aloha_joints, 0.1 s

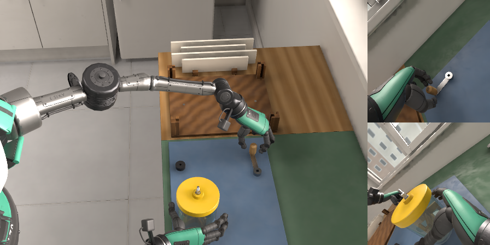R joints 45 20 -68 97 -26 -35 150, 548 141 71, 31 91 -25, 94 -33 -1, 96, tips 15 -24 116, 21 118 117, 4 118 118, -13 118 115, -28 115 95. L joints 95 36 -105 35 118 -41 -25, 733 361 49, 0 -2 -100, -97 25 -1, 36, tips 15 -21 124, 24 -72 125, 6 -73 125, -10 -40 66, -22 -39 60. Torso joints 194. Base. Camera 469 -512 1146, 4 67 -74, 100 -7 -1
[1.666, 0.625, -1.833, 0.618, 2.068, -0.714, -0.428, 0.38, 0.015, -0.021, 0.124, 0.024, -0.072, 0.125, 0.006, -0.073, 0.125, -0.010, -0.040, 0.066, -0.022, -0.039, 0.060, 0.784, 0.354, -1.191, 1.694, -0.457, -0.610, 2.610, 1.00, 0.015, -0.024, 0.116, 0.021, 0.118, 0.117, 0.004, 0.118, 0.118, -0.013, 0.118, 0.115, -0.028, 0.115, 0.095, 0.194, 0.000, 0.000, 0.000]

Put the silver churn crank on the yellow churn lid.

[1.666, 0.625, -1.833, 0.618, 2.068, -0.714, -0.428, 0.33, 0.015, -0.025, 0.124, 0.024, -0.068, 0.125, 0.006, -0.069, 0.125, -0.010, -0.040, 0.066, -0.021, -0.039, 0.060, 0.784, 0.354, -1.191, 1.694, -0.457, -0.610, 2.610, 1.00, 0.015, -0.024, 0.116, 0.021, 0.118, 0.117, 0.004, 0.118, 0.118, -0.013, 0.118, 0.115, -0.028, 0.116, 0.094, 0.194, 0.000, 0.000, 0.000]
